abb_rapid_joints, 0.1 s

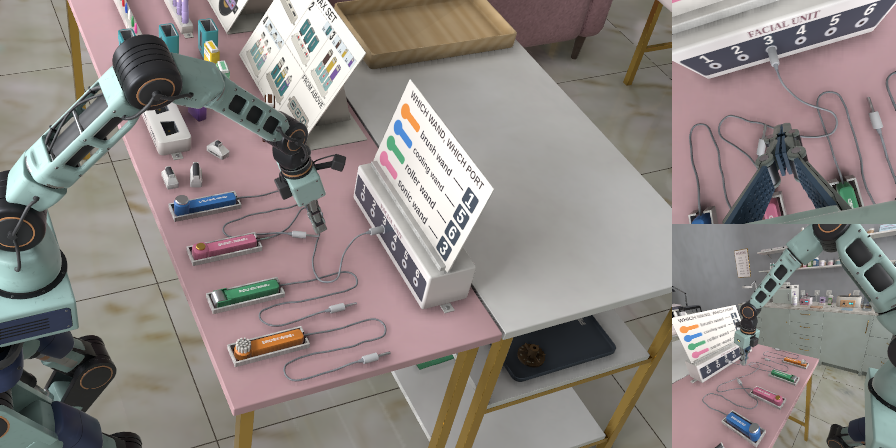R joints 14 35 19 102 -26 27 22, 622 8 90, 34 -1 -94, -1 -100 0, 0. Torso joints 302. Base. Camera -46 -1257 1465, 35 63 -69, 91 -39 11
MoveAbsJ [13.6,34.8,19.1,102.0,-25.9,26.7,22.3], vmax, fine, tool0;
g_MoveTo 0.0;
Set_torso [301.8];
Set_base [0.0,0.0,0.0];

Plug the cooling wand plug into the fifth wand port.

MoveAbsJ [11.9,34.3,17.9,102.4,-26.0,26.7,24.7], vmax, fine, tool0;
g_MoveTo 36.0;
Set_base [0.0,-0.1,0.0];
